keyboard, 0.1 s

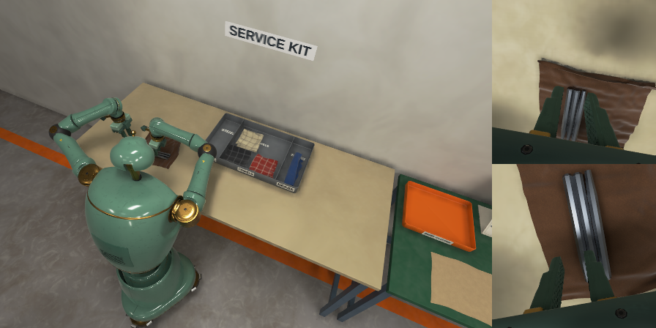R -415 1217 1029, -19 98 5, 23 0 97, 25. L -573 1162 1081, 12 99 -4, 32 0 95, 27. Base. Camera 1287, 5 78 62, 100 -7 0

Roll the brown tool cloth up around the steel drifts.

R> d7 s9 l1 L> d6 f12 s11 q1
